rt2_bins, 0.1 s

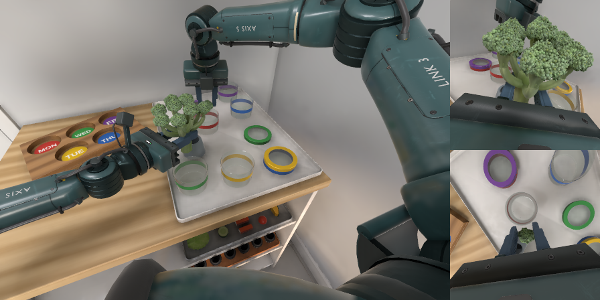R 612 -171 973, 21 -4 -98, -26 -96 -2, 31. L 499 -82 966, 50 -86 -10, -86 -50 0, 33. Base. Head -21 43. Camera 107 -30 1263, 68 -27 -69, -37 -93 0

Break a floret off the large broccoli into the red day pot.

0 131 127 122 128 125 135 207 128 128 128 128 128 128 210 128 128 128 128 128
